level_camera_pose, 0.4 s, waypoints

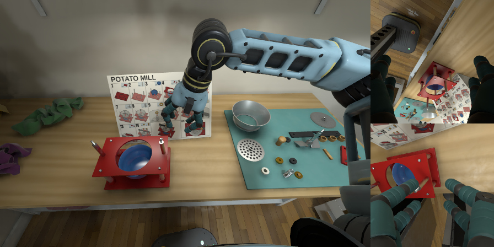R -14 315 279, -27 96 3, 95 27 -14, 36, tips 18 -26 131, 19 26 131, -19 26 131, -19 -26 131. L -497 251 37, 21 97 12, -51 0 86, 112, tips 19 66 131, 19 -66 131, -19 -66 131, -19 66 131. Base. Camera 1412, 0 76 65, 100 0 0
R496579320473596503595527486036t500500500i500500500m500500500r500500500 L376563259521597512449500586112t500500500i500500500m500500500r500500500 B500500500

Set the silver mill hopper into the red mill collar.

R530593342487599508581515443036
